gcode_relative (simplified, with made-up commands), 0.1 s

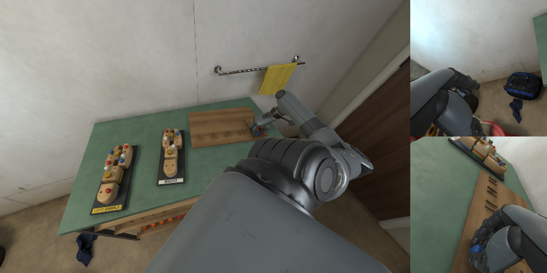R 179 -656 39, -1 0 -100, 82 57 0, 11, tips 17 34 123, 25 60 125, 6 62 124, -13 40 66. L 414 443 356, 0 0 -100, -100 0 0, 96, tips 17 13 122, 29 -106 123, 6 -107 125, -18 -107 121. Base. Head -52 50. Camera 97 -61 629, 39 -51 -77, -79 -61 0

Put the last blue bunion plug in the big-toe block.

T1 G91 G1 X0.0 Y0.0 Z0.0 A0.0 B0.0 C0.0 S0.0
T1 M100 (thumb) -0.8 -3.8 2.4
T1 M100 (index) 0.0 1.1 0.7
T1 M100 (middle) 0.0 1.0 1.0
T1 M100 (ring) 0.0 0.0 -1.1
